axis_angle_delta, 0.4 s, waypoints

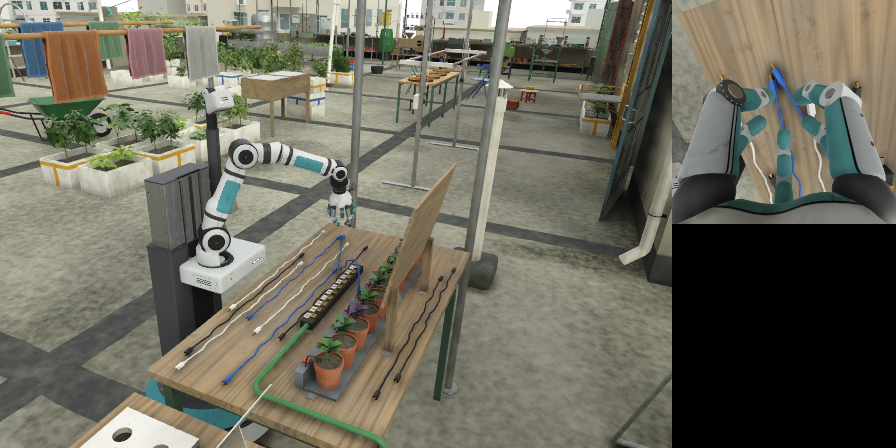R 424 442 110, 0 23 -97, 39 -90 -21, 45, tips 0 -30 147, 29 -9 147, 18 25 146, -18 25 146, -29 -9 147. Base. Camera 1239 -1428 983, -38 83 -40, 91 42 3

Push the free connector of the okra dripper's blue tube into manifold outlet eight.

position: 0.3 0.8 -5.1; rotation: -0.62 0.58 -0.53 6.9; gripper: 4.5; thumb: 0.0 0.0 0.0; index: 0.0 0.0 0.0; middle: -0.1 -0.1 0.0; ring: 0.0 0.0 0.0; little: 0.0 0.0 0.0
base: 0.1 0.0 0.0
